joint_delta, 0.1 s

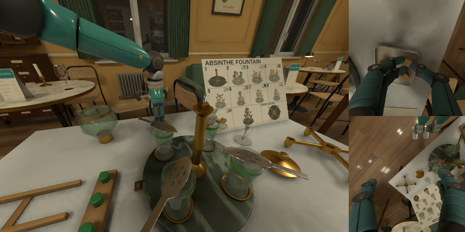R joints 107 83 -50 112 122 -115 -26, 350 -266 459, 0 0 -100, 0 100 0, 126, tips 0 -75 146, 12 74 147, -12 74 147. L joints 77 53 -79 68 -93 69 75, 560 291 26, 0 0 -100, 73 69 0, 8, tips 0 16 145, 12 -12 147, -12 -6 146. Torso joints 466. Base. Head 25 30. Camera 189 38 300, 79 37 -50, 42 -91 0

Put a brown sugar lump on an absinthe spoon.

L512517504524505516500492t500496498i500506498m500500499 B500500500
